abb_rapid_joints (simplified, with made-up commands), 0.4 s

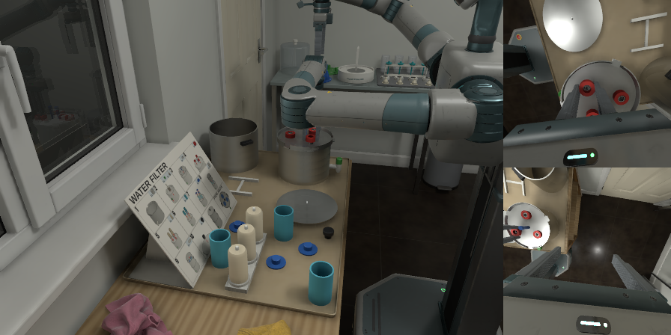R joints 130 66 -108 99 -71 106 -147, 525 -471 404, 0 0 -100, 0 -100 0, 128. L joints 87 0 -86 95 -93 94 4, 507 -133 184, 0 0 -100, 100 -1 0, 36. Torso joints 707. Base. Camera 362 1202 790, 24 -84 -48, -97 -25 -3
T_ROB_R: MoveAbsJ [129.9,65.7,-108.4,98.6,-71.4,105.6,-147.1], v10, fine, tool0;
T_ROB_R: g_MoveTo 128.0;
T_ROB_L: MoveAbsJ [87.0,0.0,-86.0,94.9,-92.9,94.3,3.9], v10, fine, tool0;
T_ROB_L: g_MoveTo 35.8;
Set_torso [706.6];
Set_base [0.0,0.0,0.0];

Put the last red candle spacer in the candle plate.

T_ROB_L: MoveAbsJ [86.2,0.0,-86.7,94.9,-93.8,93.6,3.9], v30, fine, tool0;
T_ROB_L: g_MoveTo 25.9;
